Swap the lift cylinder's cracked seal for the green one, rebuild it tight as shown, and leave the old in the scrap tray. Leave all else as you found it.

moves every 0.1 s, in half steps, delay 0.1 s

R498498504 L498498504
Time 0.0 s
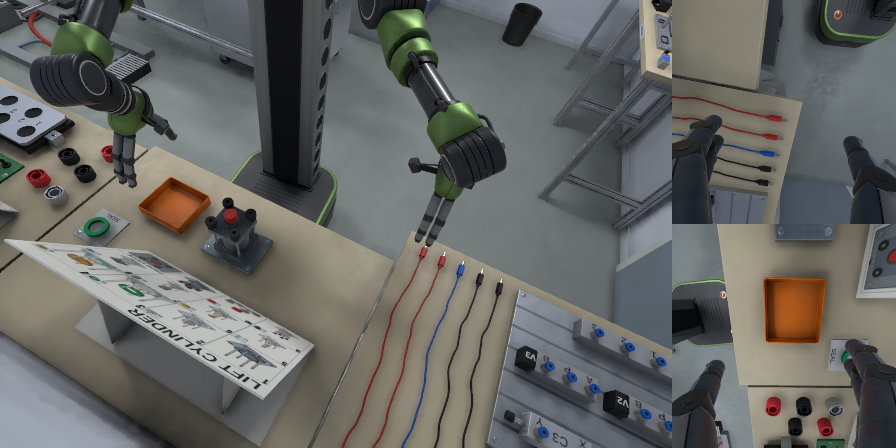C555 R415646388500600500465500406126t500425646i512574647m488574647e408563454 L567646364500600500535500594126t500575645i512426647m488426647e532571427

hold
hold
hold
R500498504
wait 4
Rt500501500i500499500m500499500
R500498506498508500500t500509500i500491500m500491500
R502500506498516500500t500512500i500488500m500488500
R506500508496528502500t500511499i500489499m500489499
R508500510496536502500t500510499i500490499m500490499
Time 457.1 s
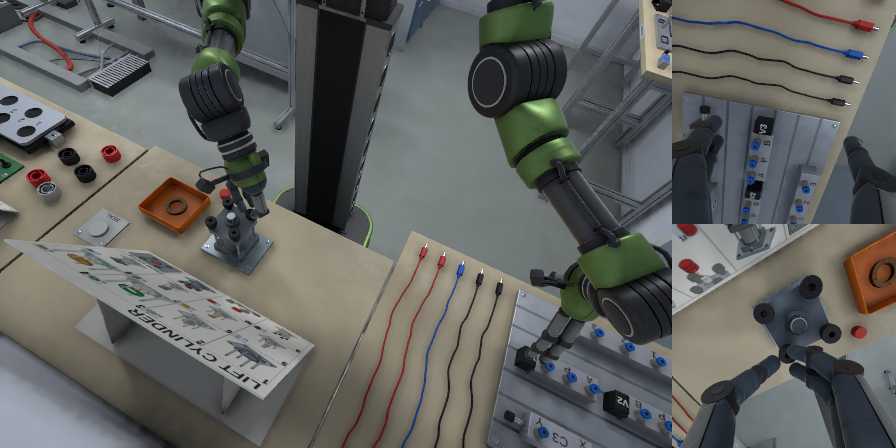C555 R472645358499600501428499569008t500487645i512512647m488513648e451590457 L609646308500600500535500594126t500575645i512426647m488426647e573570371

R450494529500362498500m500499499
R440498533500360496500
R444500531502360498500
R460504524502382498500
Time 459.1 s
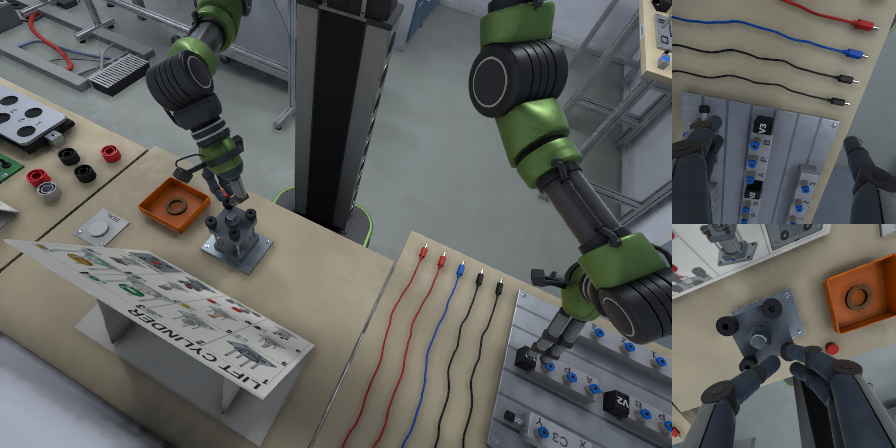C555 R461645364499600501418499558008t500487645i512511647m488514649e450591462 L609646308500600500535500594126t500575645i512426647m488426647e574570371

R498500504500348498500i500501500m500498498
R498506504502350496500i500501500
R498506504502380496500
R500502504502428498500
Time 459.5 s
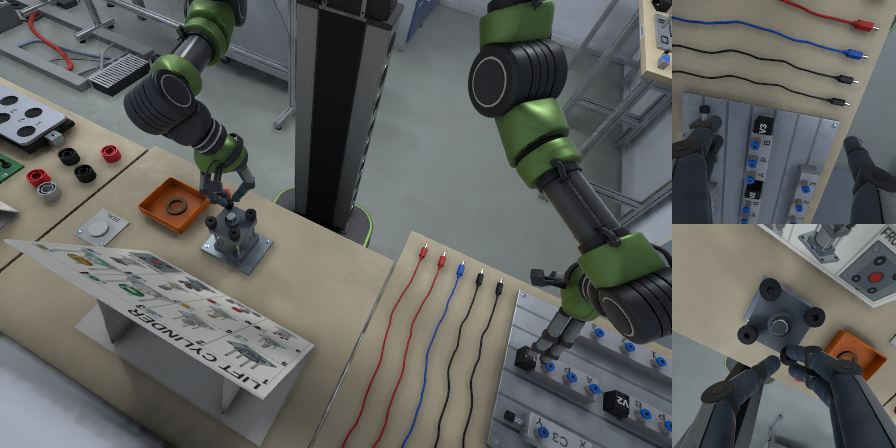C555 R461646364499600499403499474007t500487645i512512647m488512647e449589449 L609645308500600500535500594126t500575645i512426647m488426647e573570371

R500500504
R500498504502492500500
hold
hold
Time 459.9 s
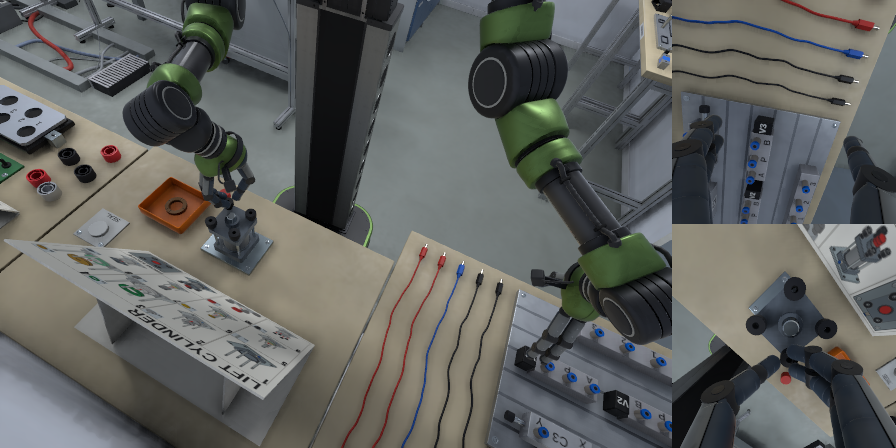C555 R461646364500600500411500454007t500487645i512512647m488512647e449588443 L609646308500600500535500594126t500575645i512426647m488426647e573570371

R498512500500550500500
R498522498500600500500
R500520500500636500500
R500514504498646498500
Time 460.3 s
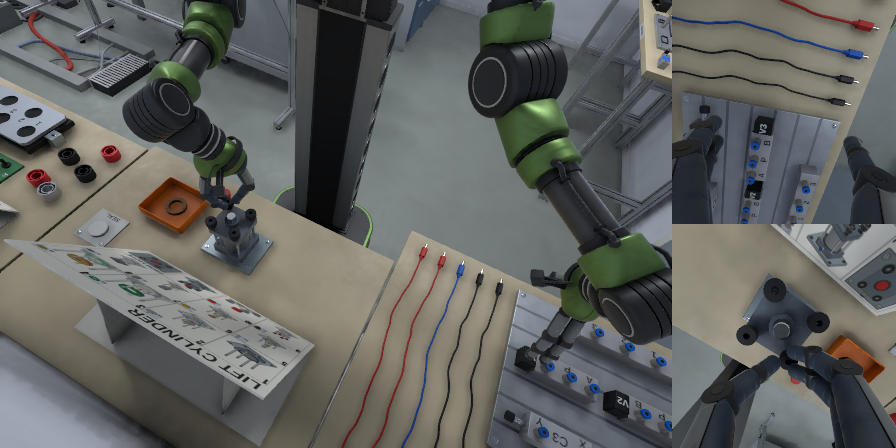C555 R460647364499600501401499486007t500487645i512512647m488511645e449589446 L609646308500600500535500594126t500575645i512426647m488426647e573570371

R502514506498650498500
R502514506498650498500
R502512504498642498500m500502503
R502510504498634498500
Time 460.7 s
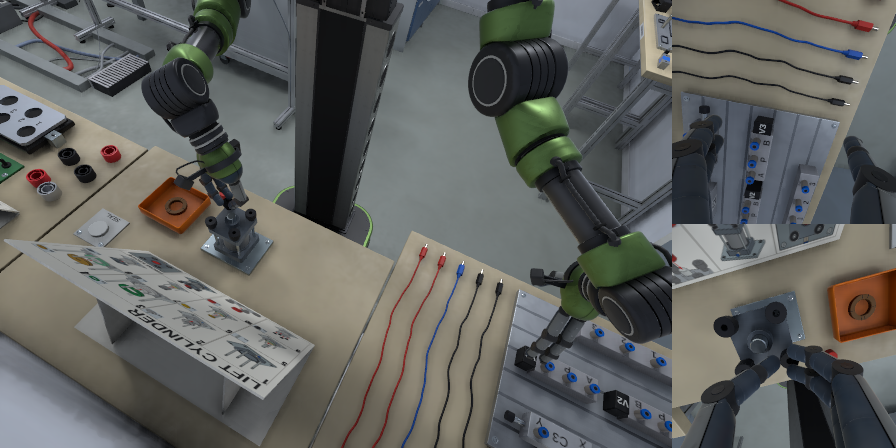C555 R460647363499600501426498567006t500487645i512512647m488509644e449590459 L609645309500600500535500594126t500575645i512426647m488426647e573570371

R504502506496578498500i500499500m500504504
R508490506496496498500m500504504
R512480508498424498500i500499500m500504504
R512480508500380498500m500505504
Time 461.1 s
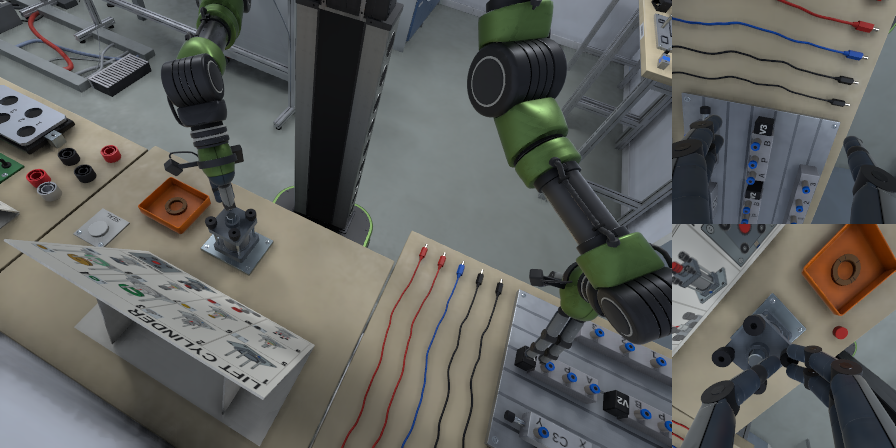C555 R459647363499600501452499588006t500487645i512513647m488509646e450591465 L608645308500600500535500594126t500575645i512426647m488426647e573570371

R508484506498360498500i500497499m500503502
R502492504498350498500i500499500m500499499
R498498502500348498500m500498498
R498504502500348498500i500501500m500498498
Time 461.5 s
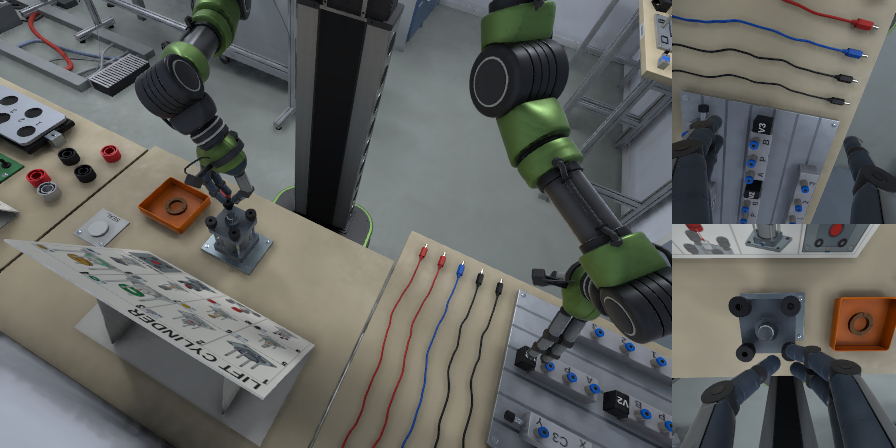C555 R461645364499600500404499526007t500487645i512511647m488513648e449590457 L609646309500600500535500594126t500575645i512426647m488426647e574570371

R498512504502378498500
R500520502502466496500
R502522502502558498500
R500516502500620500500
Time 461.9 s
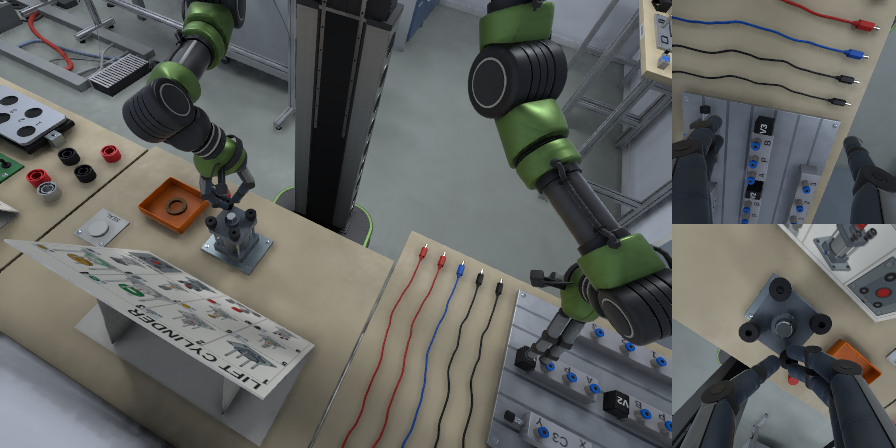C555 R460647364500600500403500475007t500487645i512512647m488511646e449589446 L609646308500600500535500594126t500575645i512426647m488426647e573570371

R500514504500644498500
R500514506500650498500
R500514506500650496500
R502512506498642498500
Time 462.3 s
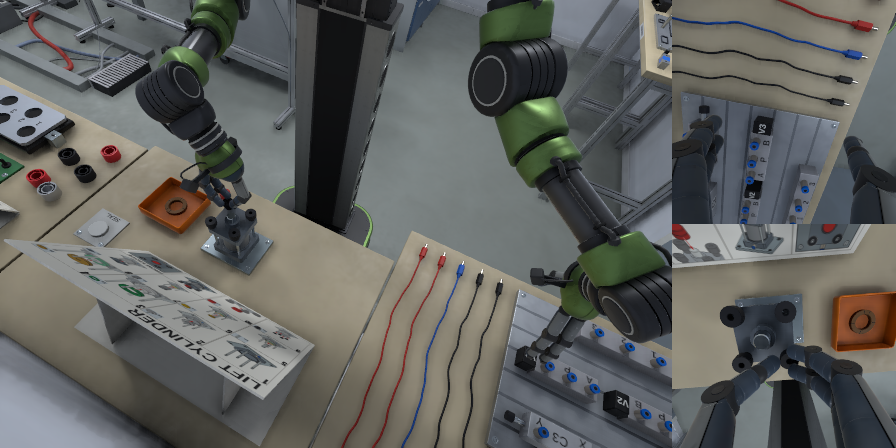C555 R460647363498600501415498553007t500487645i512512647m488511645e449590457 L609645309500600500535500594126t500575645i512426647m488426647e573570371

R504510504496628498500m500501503
R508500506496562498500
R510488506496480498500
R512482508498412498500m500501503
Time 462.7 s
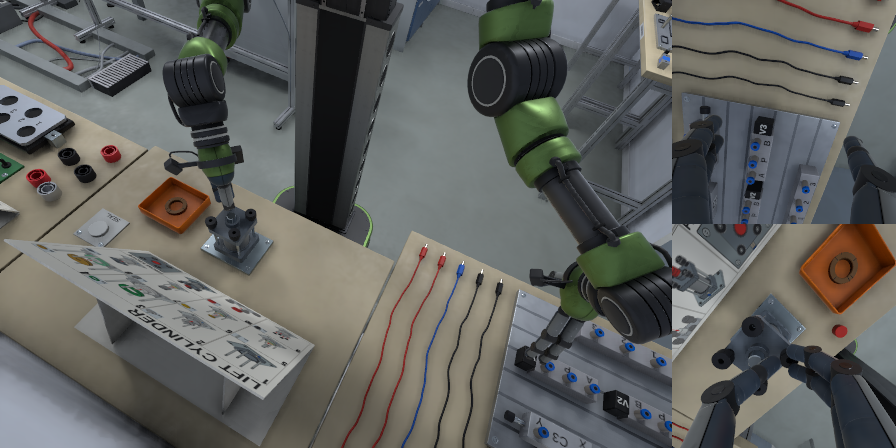C555 R459647363499600501459499591007t500487645i512512647m488511646e450591465 L608645308500600500535500594126t500575645i512426647m488426647e573570371

R510482506498376498500
R506486502498358498500i500498499m500501500
R502494502500352498500m500499499
R498498502500348498500
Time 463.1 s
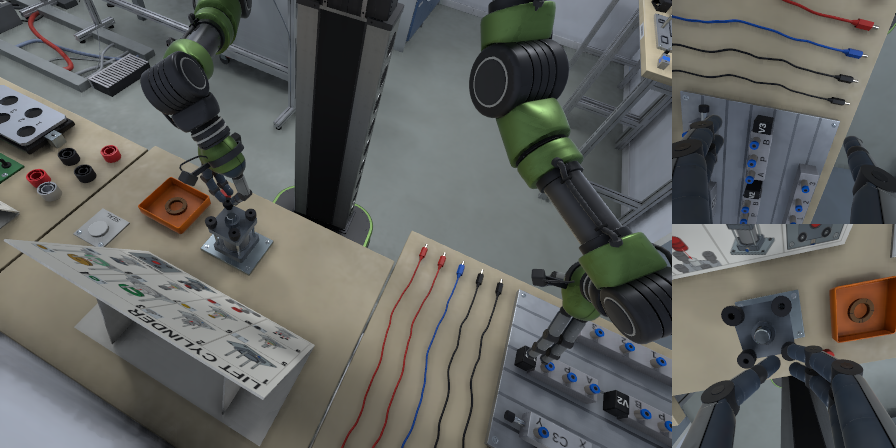C555 R461645364499600500410499543007t500487645i512512647m488512648e449590460 L609646309500600500535500594126t500575645i512426647m488426647e574570371

R496506504502348496500m500500499
R498512504502394496500m500500499
R500520502502488496500
R500522502502576500500
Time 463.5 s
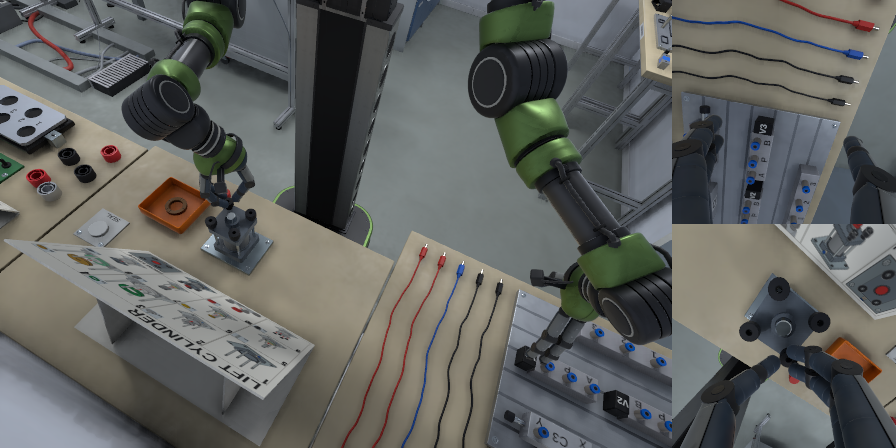C555 R461646364500600500405500469007t500487645i512511646m488511647e449589446 L609646308500600500535500594126t500575645i512426647m488426647e573570371

R500516504500628500500
R500514506500646498500
R500514506500650498500m500500502
R500512504498648498500
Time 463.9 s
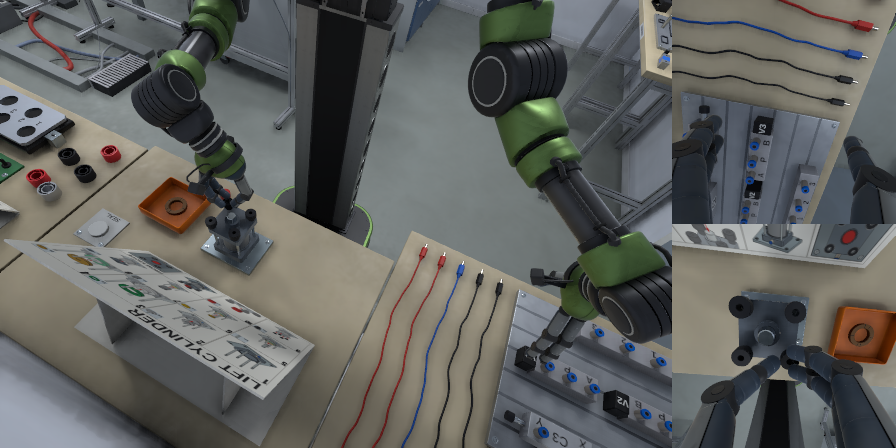C555 R460647363499600501407499538007t500487645i512511646m488511644e449590454 L609645309500600500535500594126t500575645i512426647m488426647e573570371

R502512504498640498500m500501503
R504508504496618498500m500501504
R508498506496546496500m500501504
R510486508498466498500i500502501
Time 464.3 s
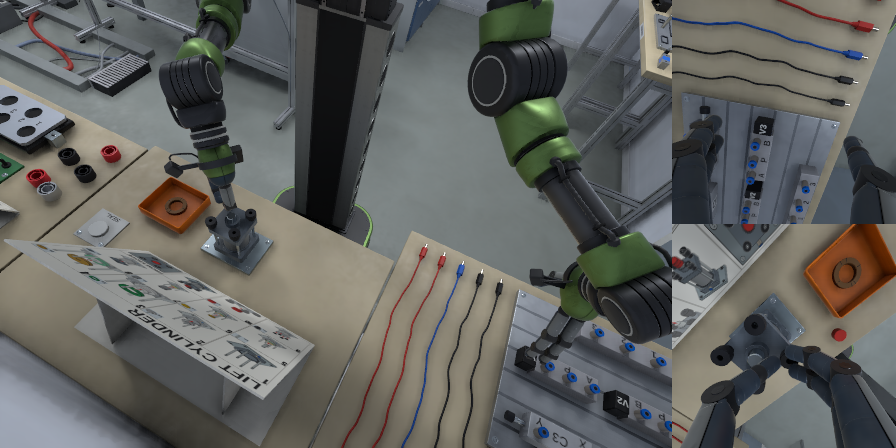C555 R459647363499600501459499591006t500487645i512510646m488512646e450590464 L609645308500600500535500594126t500575645i512426647m488426647e573570371

R510482506498404498500i500502501
R504484502498370500500m500503502
R502490502498356498500m500500499
R500494504498350498500
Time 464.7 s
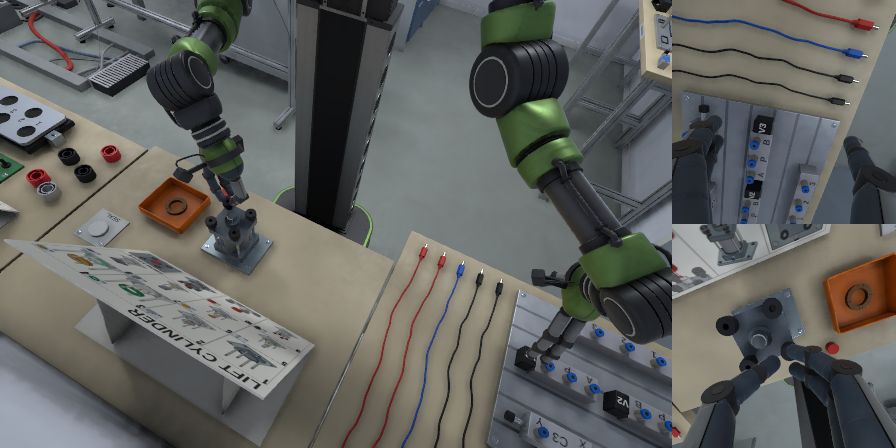C555 R461645364499600501418498558007t500487645i512512647m488512649e450591462 L609646308500600500535500594126t500575645i512426647m488426647e574570371

R498500504500350496500
R498506504502350498500m500500499
R500514504502410498500
R502520502502506498500
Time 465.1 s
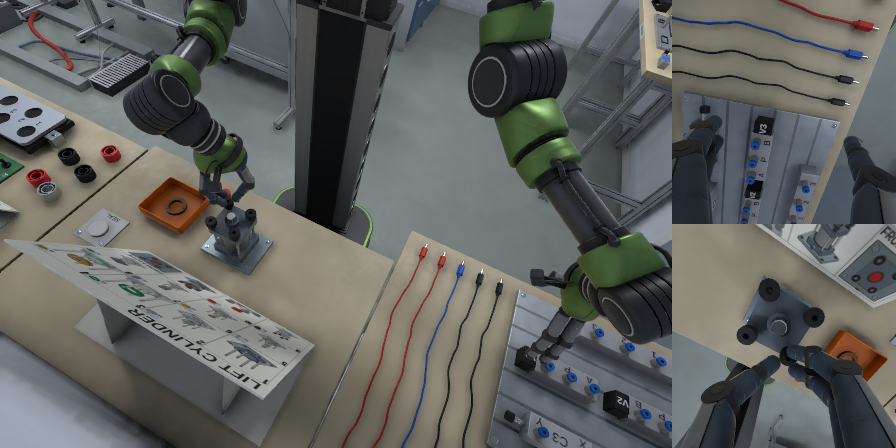C555 R460646364499600499403499475007t500487645i512512647m488511647e449589449 L609645308500600500535500594126t500575645i512426647m488426647e573570371

R500520502502590498500
R498516502500634498500
R500514504500648498500
R500514506500652498500m500500502
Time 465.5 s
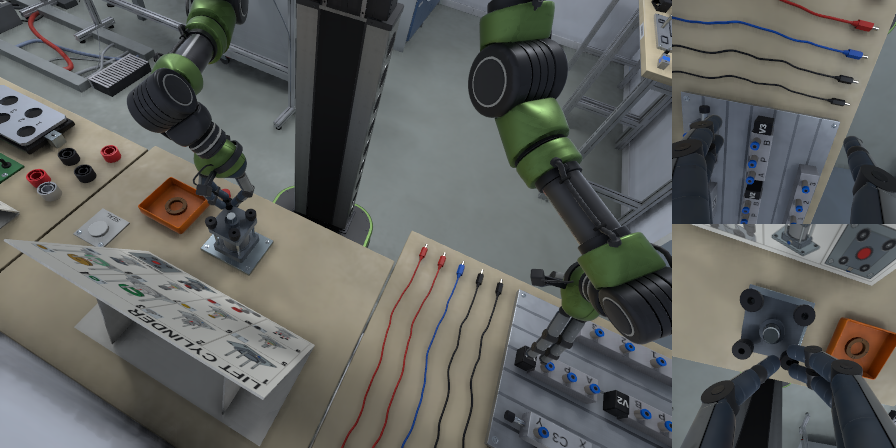C555 R460647363499600500402499520007t500487645i512512647m488511645e449590452 L609645309500600500535500594126t500575645i512426647m488426647e573570371

R502512506498648498500
R502512504498638498500m500501503
R504508504496606496500
R508494504496530496500i500499500m500502504
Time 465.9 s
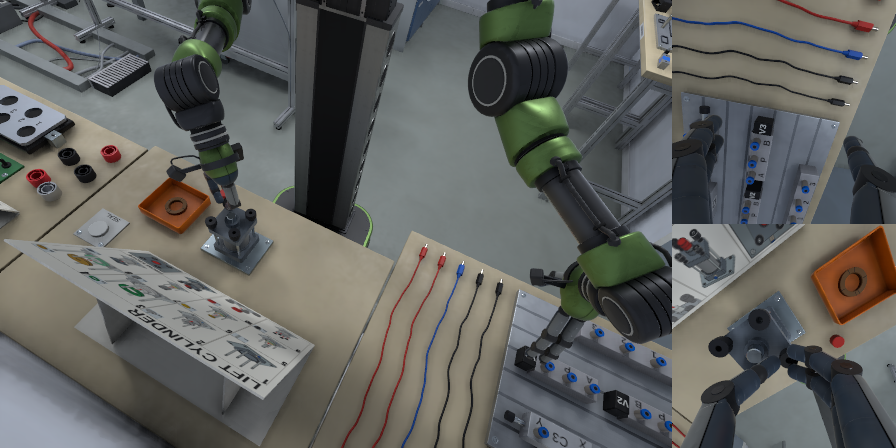C555 R459647363499600502450498587007t500487645i512512647m488511645e450590463 L609645309500600500535500594126t500575645i512426647m488426647e573570371

R510484506498452498500i500499499
R510482506498396500500
R508484504498366498500i500496498m500503502
R504490504498354498500i500499500m500500499
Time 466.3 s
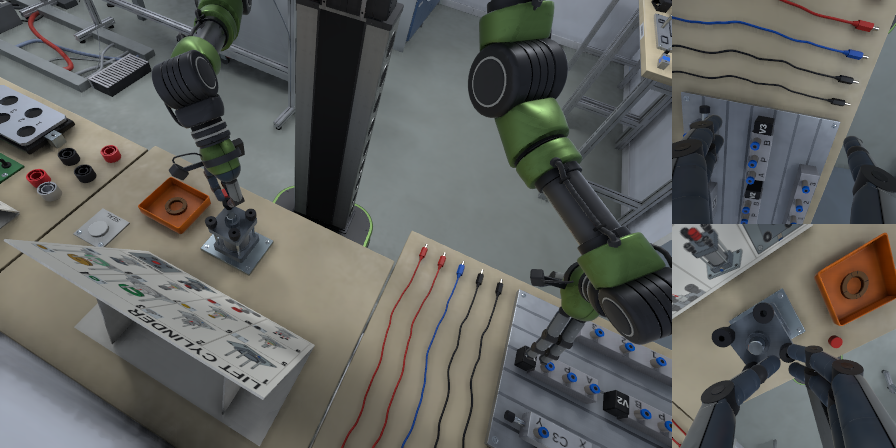C555 R460645364499600501429499571007t500487645i512512646m488512648e450591464 L609646308500600500535500594126t500575645i512426647m488426647e574570371

R500494502500350496500m500499498
R498500502500350498500
R498506504502352498500
R500506504502388498500
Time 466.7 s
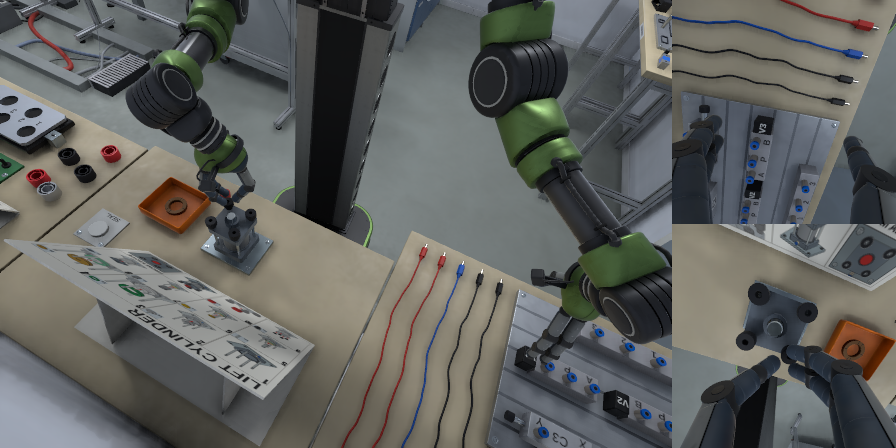C555 R461645364499600499400499491007t500487645i512512647m488511647e449590451 L609645308500600500535500594126t500575645i512426647m488426647e574570371

hold
R500500504502476498500
hold
hold
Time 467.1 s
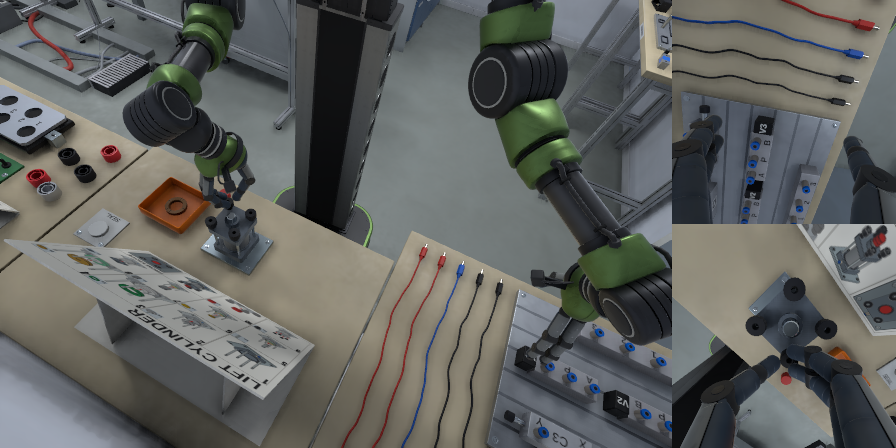C555 R461646364500600500411500454007t500487645i512512647m488511647e449588443 L609646308500600500535500594126t500575645i512426647m488426647e573570371

hold
R498510500500550500500
R498520500500600500500
R500520500500636500500
